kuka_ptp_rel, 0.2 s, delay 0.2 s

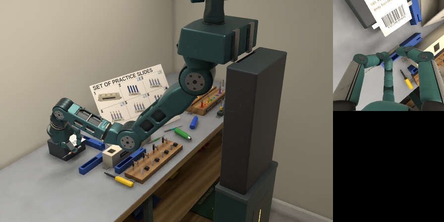R joints -24 37 79 -13 -85 159, 586 136 98, 3 -43 -90, -83 -52 22, 13, tips 0 -7 150, 23 13 153, -8 5 150. Torso joints 714. Base. Camera -495 912 922, 54 -70 -46, -80 -60 -2

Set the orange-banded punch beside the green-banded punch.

PTP_REL {A1 5.67, A2 0.18, A3 3.99, A4 3.31, A5 -5.66, A6 -6.54}
GRIP(0.0)
